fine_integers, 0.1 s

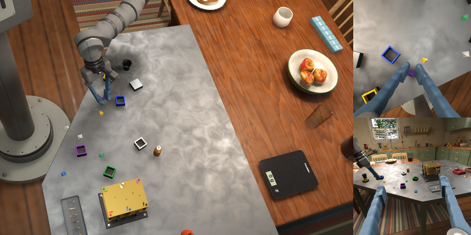R 455 -263 1031, 60 80 -7, 80 -59 11, 124. L 462 182 905, 36 -3 -93, -6 -100 0, 12. Camera 1018 -312 2192, -22 44 -87, 69 70 18
45474,-26277,103128,-17140,-9760,-16798,12400,46157,18214,90530,30712,-967,5749,1209

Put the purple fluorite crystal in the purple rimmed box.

45487,-26301,103110,-17142,-9753,-16795,12400,48336,13898,92730,30460,-2427,5699,807
